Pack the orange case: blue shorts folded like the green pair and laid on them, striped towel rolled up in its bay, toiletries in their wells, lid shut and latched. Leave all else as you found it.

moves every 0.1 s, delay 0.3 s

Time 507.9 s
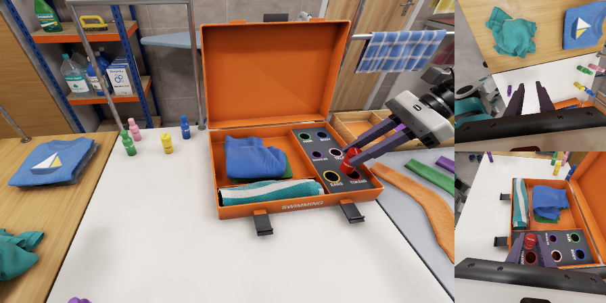C542 R576589344438578503505500600031e627551269 L407564293524596516489486598031e364536222 E495542

hold
R506501501
R512503503
R513503503
R512503503
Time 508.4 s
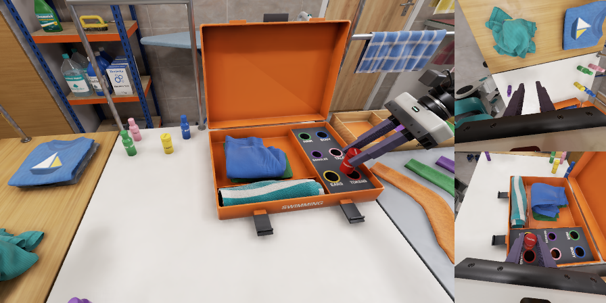C542 R578591345438579503506501600031e627552269 L407564293524596516489486598031e364536222 E495542

R509504502
R506504501
R505504501
R503504500
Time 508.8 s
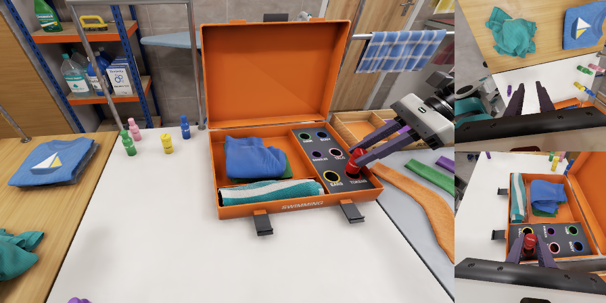C542 R583592346438578503506501600031e626552270 L407564293524596516489486598031e364536222 E495542

R501505500
R501504500
R501504500
R501504500
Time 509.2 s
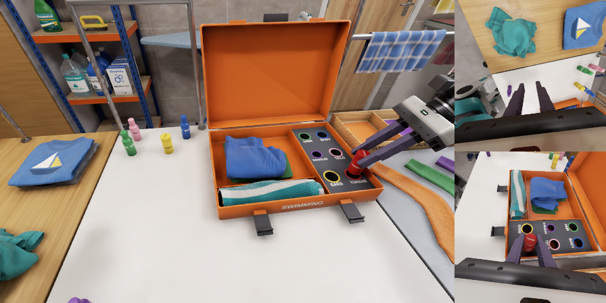C542 R585594347438578503506501600031e626552270 L407564293524596516489486598031e364536222 E495542

R501503500
hold
hold
hold
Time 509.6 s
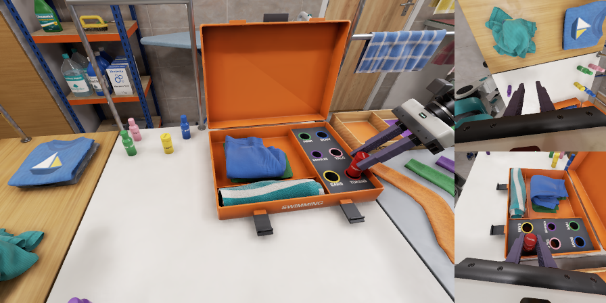C542 R585596347438579503506501600031e626553270 L407564293524596516489486598031e364536222 E495542

R500501500
R499503500
R499504500
R500504500
R500503500
